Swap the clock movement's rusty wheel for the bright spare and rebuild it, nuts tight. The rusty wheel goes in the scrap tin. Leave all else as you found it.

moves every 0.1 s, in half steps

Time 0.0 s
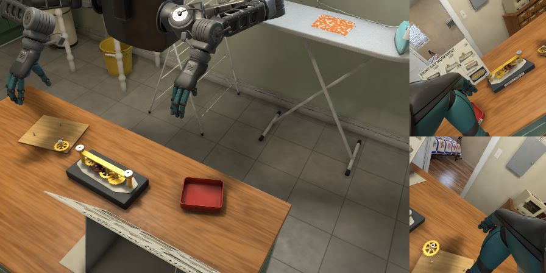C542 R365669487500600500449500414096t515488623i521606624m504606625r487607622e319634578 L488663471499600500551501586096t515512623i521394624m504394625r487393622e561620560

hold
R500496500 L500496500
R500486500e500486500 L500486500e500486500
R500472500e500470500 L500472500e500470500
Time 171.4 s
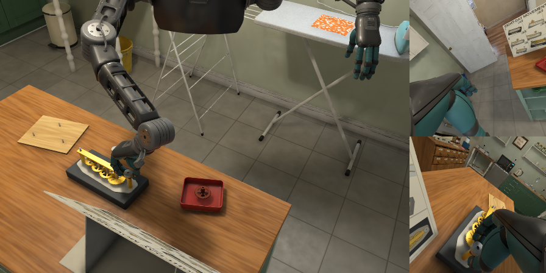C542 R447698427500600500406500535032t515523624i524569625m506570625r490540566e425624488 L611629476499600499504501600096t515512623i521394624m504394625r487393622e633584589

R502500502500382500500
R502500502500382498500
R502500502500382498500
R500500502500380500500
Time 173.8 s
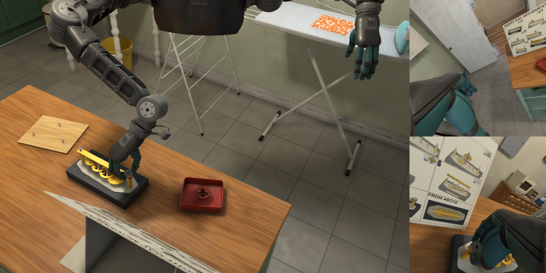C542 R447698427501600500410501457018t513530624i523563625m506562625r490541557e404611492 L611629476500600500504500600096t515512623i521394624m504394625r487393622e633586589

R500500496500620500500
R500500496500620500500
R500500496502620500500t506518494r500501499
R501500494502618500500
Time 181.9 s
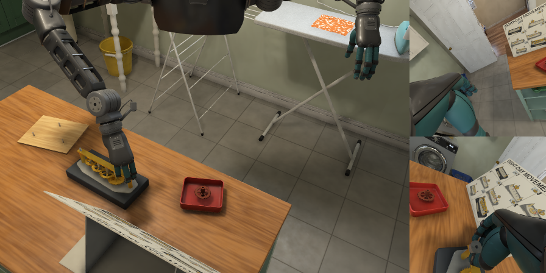C542 R447698427500600500541500409023t515529624i524566625m506566625r490540566e383604506 L611629476500600499504501600096t515512623i521394624m504394625r487393622e633585589

R502500500502550500500t500504499i499496499m500496499r500500499
R502502498500580500500t501510498i499494499m500493498r500500497
R502502498500598500500t501514496i499493498m500492497
R500500498498610500500t502515495i499493498r500500497
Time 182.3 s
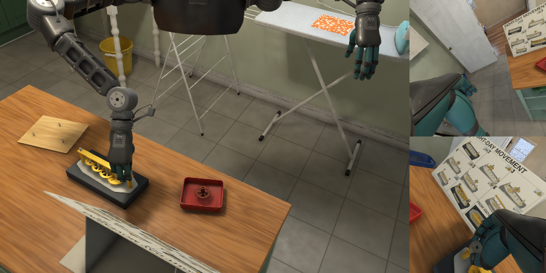C542 R448698427501600501484501401019t514530624i523563625m507563625r490541563e386608503 L611629476500600500504501600096t515512623i521394624m504394625r487393622e633585589

R500500498500614502500t503516495i499493498m499492497r500500497e568518452
R500500498500616502500
R500500498500616502500r500500497
R500500498500616502500m500493497
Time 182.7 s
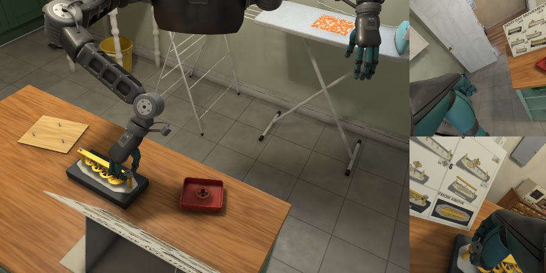C542 R448698427501600500417501444018t514530624i523563625m506563625r490541560e400613494 L611629476500600500504500600096t515512623i521394624m504394625r487393622e633585589

R500498498502616502500r500501497
R500498498502616500500
R500500498502618500500
R500500498500618500500r500501498
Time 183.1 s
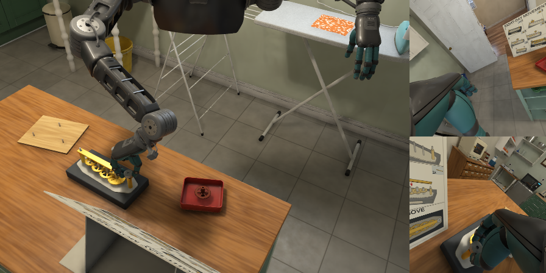C542 R448698427501600500403501523018t514530624i523563625m506563625r490542557e417621489 L611629476500600500504500600096t515512623i521394624m504394625r487393622e633585589

R500498498500616500500
R500500498502604500500
R500500498502588500500t504514496i499494498m500493497r500501500
R500498500500558500500t502506498i500497499m500497499
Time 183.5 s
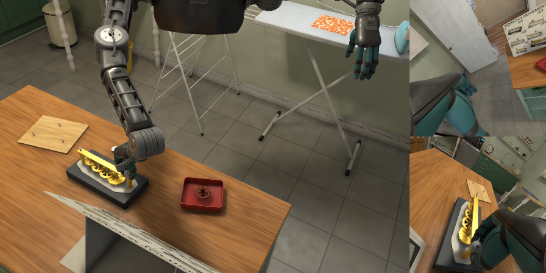C542 R448698427500600500440500580018t514530624i524564625m506564625r490543556e434627488 L611629476500600500504501600096t515512623i521394624m504394625r487393622e633585589

R500498500500526500500t500499500i499500500m500501500r500499500
Rt499497500i500502500m500502500r500499500
R500500498t500496500i500504500m500504500
R500500498500500500500
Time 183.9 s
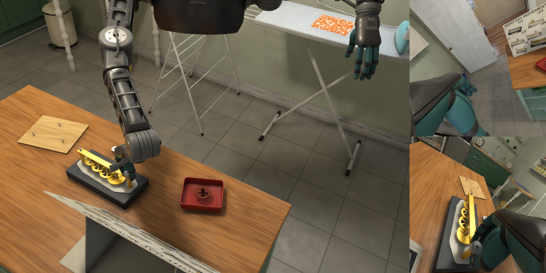C542 R448698427500600501444500583026t514526624i524567625m506567625r490542556e438628488 L611629476500600499504501600096t515512623i521394624m504394625r487393622e633585589

hold
Ri500502500m500502500r500499505
Rt501499500
Rr500499505
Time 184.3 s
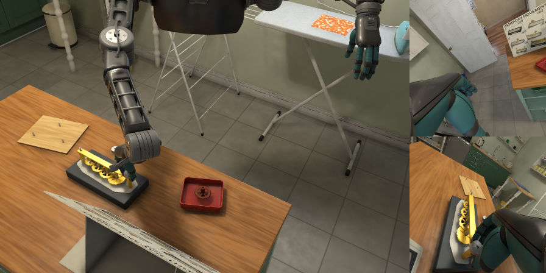C542 R448698427500600501445500583029t514525624i524569625m506569625r490541560e438628488 L611629476500600499504501600096t515512623i521394624m504394625r487393622e633585589

R500500500500492500500t501499501r500499505
R500500502500466500500i500501500r500499505
R500500502498436500500
R500500502500410500500
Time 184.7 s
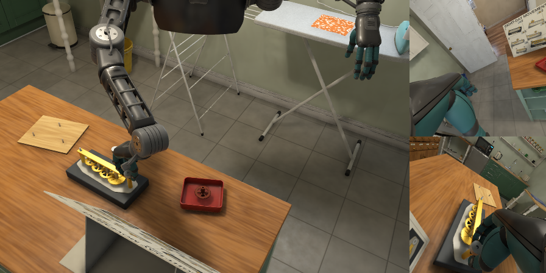C542 R448698427500600500422500562031t515524624i524570625m506569625r490540566e431626488 L611629476500600499504501600096t515512623i521394624m504394625r487393622e633585589

R500500500500394500500
R502500500500388500500
R500500502500386500500
R500500502500386500500
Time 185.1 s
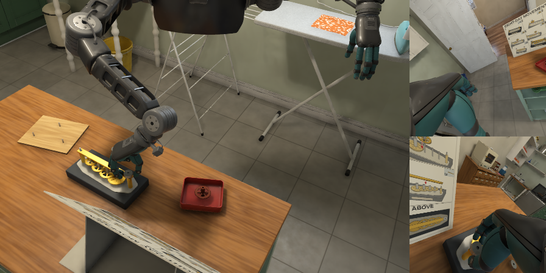C542 R448698427500600500401500487031t515524625i524570625m506569625r490540566e415619489 L611629476499600499504501600096t515512623i521394624m504394625r487393622e633585589

R500500502500388498500
R500500502500388498500
R500500502500388500500
R500498502500388500500
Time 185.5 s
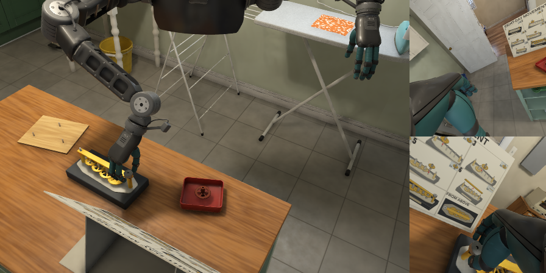C542 R448698427500600500441500419031t515524625i524570625m506569625r490540566e398612496 L611629476499600499504501600096t515512623i521394624m504394625r487393622e633585589

R500498502500388500500
R498500500500388498500e434480546
R498500500500392498500t500506500i500496500m500496500 Le500504500
R498500498500406498500
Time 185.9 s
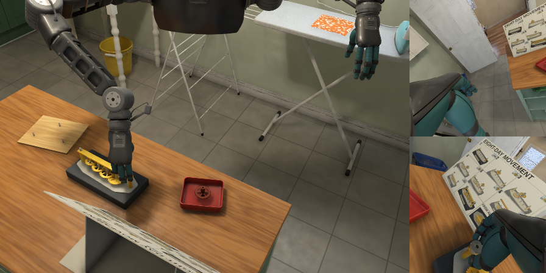C542 R447698428499600501515501401026t515527625i524568625m506567625r490540566e384607505 L611629476500600499504501600096t515512623i521394624m504394625r487393622e633584589

R498500498500426498500t500506500i500496500m500496500
R498496496500458498500i500499500m500501500e491492509
R500498498500490498500t501505498i500498499m500498499
R500502500500530498500t501512496i499495499m500495498r500500498
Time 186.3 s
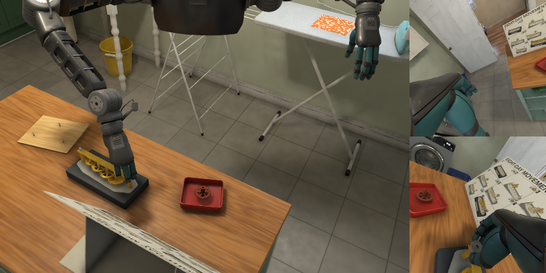C542 R447698428500600501537501407021t515530624i524566625m506566625r490540566e382606507 L611629476500600499504501600096t515512623i521394624m504394625r487393622e633585589

R500500498500562500500t502518494i499492498m500492497r500500497
R502500498500588500500t502516495r500500497e525518477
R502500496500604500500t502516495i499492498m500492498r500500497 Le500498500
R502500496500612502500r500500497e562514453
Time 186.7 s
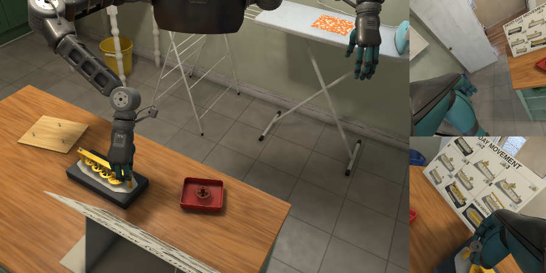C542 R448698427501600501474501403018t515531624i524564625m506564625r490540562e386610503 L611629476500600500504500600096t515512623i521394624m504394625r487393622e633584589

R500500498500612502500t502517494r500500497
R500498498500614502500r500500497
R500500498500614502500
R500500496502614502500r500501498
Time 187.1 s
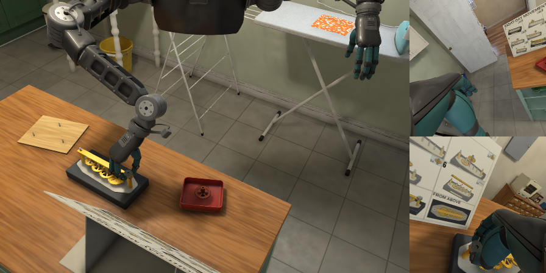C542 R448698427501600500413501451018t515531624i524564625m506564625r490540558e401615494 L611629476500600500504500600096t515512623i521394624m504394625r487393622e633585589

R500498496502614502500
R500498498502614500500
R500500498500614500500r500501499
R498500498500614500500
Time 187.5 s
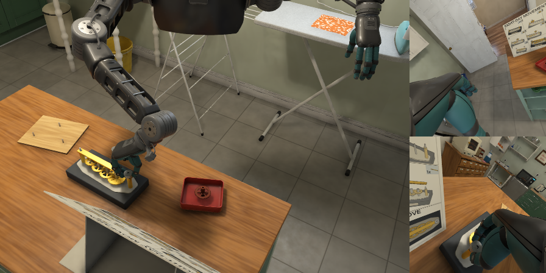C542 R448698427501600500404501529018t514531624i524564625m506564625r490541557e419622489 L611629476500600500504500600096t515512623i521394624m504394625r487393622e633585589

R500500498502610500500
R500498500502598500500t503517495m499493497r499501499
R500498500502576500500t502512497i499496499m500495498r500501499
R500500500500544500500t500503499i500499499m500498499r501500500
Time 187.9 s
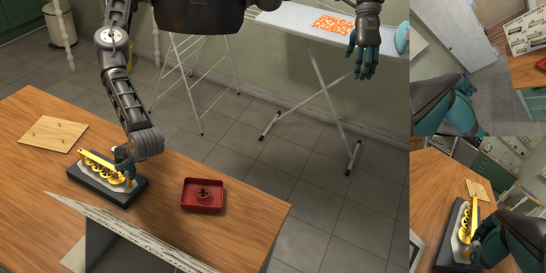C542 R448698427500600501440500580019t515531624i524565625m506564625r490543556e435628488 L611629476500600499504501600096t515512623i521394624m504394625r487393622e633585589

Rt499499500i500501500m500502500r501499501
Rt499497500i500503500m500504500r500499501
R500500500500500500500t500497500i500504500m500504500
hold
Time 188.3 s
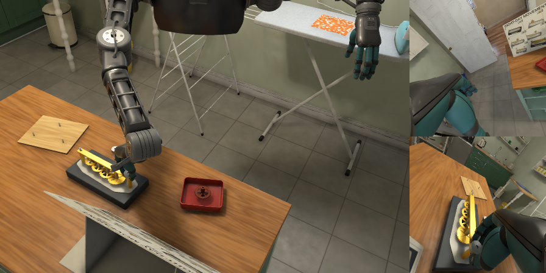C542 R448698427500600500443500582026t514527624i524568625m506568625r490542557e436628488 L611629476500600499504501600096t515512623i521394624m504394625r487393622e633585589

Rt500497500i500501500m500502500r500499503
Rr500499505
Rt501498500i500500501r500499506
R500500500500480500500r500500505
